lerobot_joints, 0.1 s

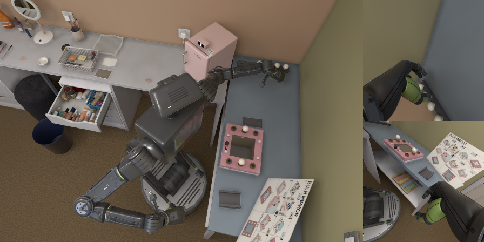R joints -40 57 21 135 86 -62 -25, 236 -243 119, -18 20 -96, 65 76 3, 26, tips 15 18 124, 15 75 126, 6 43 74, -10 40 66, -21 39 59. L joints -26 48 56 85 34 -65 -33, 218 782 136, -29 51 -81, -94 -32 14, 49, tips 15 -14 124, 24 -78 125, 6 -79 125, -10 -40 66, -21 -39 60. Torso joints 442. Base. Camera 406 -414 1441, -31 38 -87, 78 62 0
{"right_j1.pos": -40.2, "right_j2.pos": 56.5, "right_j3.pos": 21.4, "right_j4.pos": 135.1, "right_j5.pos": 85.7, "right_j6.pos": -61.9, "right_j7.pos": -24.6, "right_grip.pos": 28, "right_thumb_x.pos": 14.8, "right_thumb_y.pos": 17.9, "right_thumb_z.pos": 124.3, "right_index_x.pos": 15.0, "right_index_y.pos": 75.4, "right_index_z.pos": 125.7, "right_middle_x.pos": 6.4, "right_middle_y.pos": 43.3, "right_middle_z.pos": 74.0, "right_ring_x.pos": -9.9, "right_ring_y.pos": 39.7, "right_ring_z.pos": 65.7, "right_little_x.pos": -21.0, "right_little_y.pos": 39.2, "right_little_z.pos": 59.4, "left_j1.pos": -25.8, "left_j2.pos": 48.4, "left_j3.pos": 55.5, "left_j4.pos": 84.5, "left_j5.pos": 33.7, "left_j6.pos": -64.6, "left_j7.pos": -33.5, "left_grip.pos": 51, "left_thumb_x.pos": 15.3, "left_thumb_y.pos": -14.4, "left_thumb_z.pos": 124.3, "left_index_x.pos": 24.0, "left_index_y.pos": -78.1, "left_index_z.pos": 124.9, "left_middle_x.pos": 6.4, "left_middle_y.pos": -78.7, "left_middle_z.pos": 125.0, "left_ring_x.pos": -9.8, "left_ring_y.pos": -40.1, "left_ring_z.pos": 66.1, "left_little_x.pos": -21.4, "left_little_y.pos": -38.7, "left_little_z.pos": 59.9, "t1.pos": 442.4, "forward.pos": 0.0, "left.pos": 0.0, "turn_left.pos": 0.0}

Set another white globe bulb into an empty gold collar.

{"right_j1.pos": -40.2, "right_j2.pos": 56.6, "right_j3.pos": 21.3, "right_j4.pos": 135.1, "right_j5.pos": 85.7, "right_j6.pos": -61.9, "right_j7.pos": -24.5, "right_grip.pos": 27, "right_thumb_x.pos": 14.8, "right_thumb_y.pos": 17.5, "right_thumb_z.pos": 124.3, "right_index_x.pos": 15.0, "right_index_y.pos": 75.1, "right_index_z.pos": 125.7, "right_middle_x.pos": 6.4, "right_middle_y.pos": 43.4, "right_middle_z.pos": 74.2, "right_ring_x.pos": -9.9, "right_ring_y.pos": 39.8, "right_ring_z.pos": 65.8, "right_little_x.pos": -21.6, "right_little_y.pos": 39.2, "right_little_z.pos": 59.0, "left_j1.pos": -23.1, "left_j2.pos": 47.3, "left_j3.pos": 58.4, "left_j4.pos": 78.4, "left_j5.pos": 28.2, "left_j6.pos": -60.2, "left_j7.pos": -28.2, "left_grip.pos": 51, "left_thumb_x.pos": 15.6, "left_thumb_y.pos": -13.9, "left_thumb_z.pos": 124.2, "left_index_x.pos": 24.0, "left_index_y.pos": -78.2, "left_index_z.pos": 124.8, "left_middle_x.pos": 6.4, "left_middle_y.pos": -78.7, "left_middle_z.pos": 124.9, "left_ring_x.pos": -9.8, "left_ring_y.pos": -40.2, "left_ring_z.pos": 66.2, "left_little_x.pos": -21.2, "left_little_y.pos": -38.6, "left_little_z.pos": 59.9, "t1.pos": 442.4, "forward.pos": -0.1, "left.pos": 0.0, "turn_left.pos": 0.0}
